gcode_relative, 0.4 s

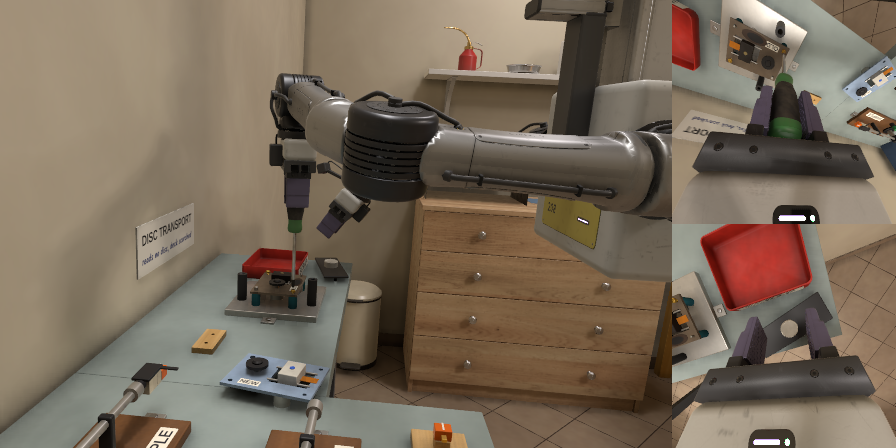R 493 -309 109, 56 -14 -82, -23 -97 0, 50. L 545 -34 213, -1 0 -100, -20 98 0, 29. Base. Camera 461 836 350, 1 -98 -20, -100 -3 5

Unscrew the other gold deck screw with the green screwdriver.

T2 G91 G1 X0.4 Y-0.1 Z0.2 A-0.1 B0.0 C-51.3 S0.4
